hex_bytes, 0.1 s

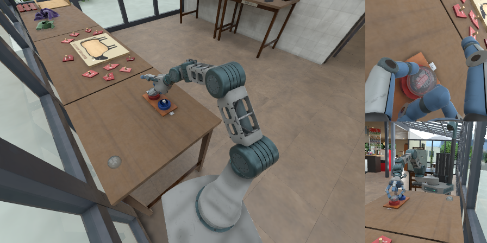R -179 584 698, -62 69 38, 52 0 85, 46, tips 0 -31 157, 93 0 158, 0 34 159, 24 0 98. Base. Camera 651, 0 79 61, 100 0 0

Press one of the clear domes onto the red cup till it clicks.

7EF801813800800800CEE800800800800800800800800800800800800800800800
